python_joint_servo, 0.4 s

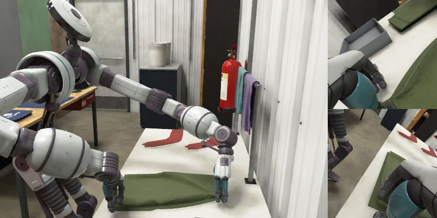R joints 24 89 -36 120 115 -47 -81, 401 -377 834, 0 2 -100, 0 100 2, 33, tips 21 31 153, 30 84 155, 6 84 155. L joints 91 -4 -81 39 103 -57 -60, 821 -248 830, 0 -4 -100, 0 100 -4, 33, tips 22 -31 154, 30 -84 155, 6 -85 155. Torso joints 490. Base. Camera 729 -1372 1502, -13 96 -26, 99 13 0
right.servo_j([0.421, 1.559, -0.623, 2.095, 2.003, -0.815, -1.419])
right.gripper.move(0.033)
right.move_thumb(0.021, 0.031, 0.153)
right.move_index(0.030, 0.084, 0.155)
right.move_middle(0.006, 0.084, 0.155)
left.servo_j([1.588, -0.063, -1.409, 0.680, 1.797, -0.988, -1.053])
left.gripper.move(0.033)
left.move_thumb(0.022, -0.031, 0.154)
left.move_index(0.030, -0.084, 0.155)
left.move_middle(0.006, -0.085, 0.155)
torso.move(0.490)
base.move(0.000, 0.000, 0.000)

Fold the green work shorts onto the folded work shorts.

right.servo_j([0.417, 1.591, -0.625, 2.093, 1.966, -0.816, -1.398])
right.move_thumb(0.021, 0.032, 0.153)
right.move_index(0.030, 0.085, 0.155)
right.move_middle(0.006, 0.085, 0.155)
left.servo_j([1.569, -0.095, -1.376, 0.645, 1.808, -0.970, -1.083])
left.gripper.move(0.032)
left.move_thumb(0.021, -0.032, 0.153)
left.move_index(0.030, -0.085, 0.155)
left.move_middle(0.006, -0.085, 0.154)
